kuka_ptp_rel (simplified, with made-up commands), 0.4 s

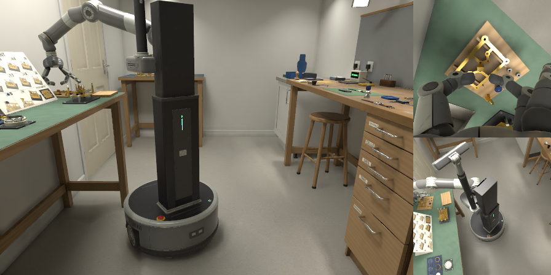R joints -52 64 -22 55 -3 78 107, 594 481 947, 0 -5 -100, -9 -99 5, 27, tips 0 -26 158, 30 125 157, 0 24 160, -30 125 157. Torso joints 841. Base. Camera -1385 684 1130, 79 -54 -30, -57 -82 0

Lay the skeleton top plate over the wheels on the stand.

PTP_REL {A1 0.07, A2 3.07, A3 0.37, A4 -0.62, A5 1.11, A6 -2.83, A7 1.32}
GRIP(26.5)
